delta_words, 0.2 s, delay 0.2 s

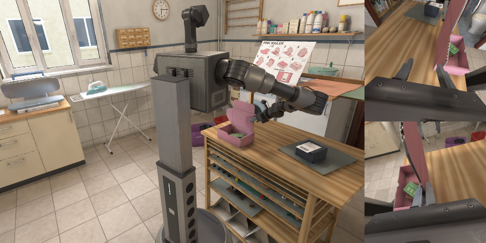R 445 600 1351, -50 57 65, 79 1 61, 6. L 338 599 1584, 55 57 -61, -78 9 -61, 59. Base. Camera 1609, -2 40 92, 100 6 0

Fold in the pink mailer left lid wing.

R right 0 tipaway 0 close 6 L left 15 down 2 near 63 tipnear 2 cw 2 tipleft 4 B500500500
